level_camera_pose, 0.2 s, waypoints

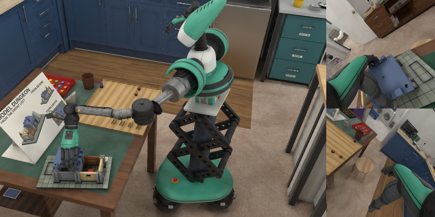R 123 940 1955, -1 100 0, -97 -1 24, 96, tips 15 -12 123, 21 106 124, 4 106 125, -13 107 122, -28 104 102. L -394 1131 1039, 0 100 0, 1 0 100, 96, tips 15 22 118, 21 -115 119, 4 -113 122, -12 -113 118, -28 -106 101. Base. Camera 1255, 2 62 78, 100 -4 0
R531735739499600500403499524096t500500500i500500500m500500500r500500500l500500500 L402783510500600500501500600096t500500500i500500500m500500500r500500500l500500500 B500500500

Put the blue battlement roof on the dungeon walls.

L401787508500600500498500600096t498487504i499512504m500508502r500505502l500499499
